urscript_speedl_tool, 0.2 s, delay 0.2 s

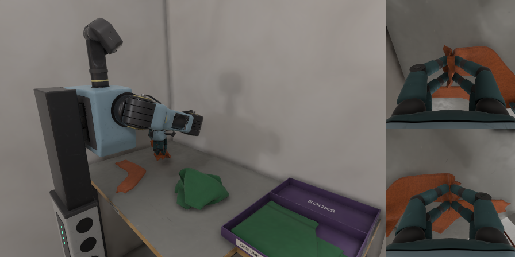R -191 462 1149, 0 100 0, -16 0 -99, 0, tips 19 -9 128, 19 7 128, -19 8 128, -19 -8 129. L -252 464 1374, 0 100 -1, 72 0 -69, 1, tips 18 10 129, 19 -7 128, -19 -8 129, -19 8 128. Base. Camera 574, -1 27 96, 100 3 0

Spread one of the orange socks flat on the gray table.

speedl(in_tool([-0.012, 0.016, -0.008, 0.01, 0.01, 0.00]), a=5) # right
rq_move(255) # right
set_thumb([0.000, 0.000, 0.000]) # right
set_index([0.000, 0.000, 0.000]) # right
set_middle([0.000, 0.000, 0.000]) # right
set_ring([0.000, 0.000, 0.000]) # right
speedl(in_tool([-0.020, -0.003, -0.012, 0.02, 0.04, 0.00]), a=5) # left
rq_move(255) # left
set_thumb([0.000, 0.000, 0.000]) # left
set_index([0.000, 0.000, 0.000]) # left
set_middle([0.000, 0.000, 0.000]) # left
set_ring([0.000, 0.000, 0.000]) # left
set_base([-0.232, 0.000, 0.00])
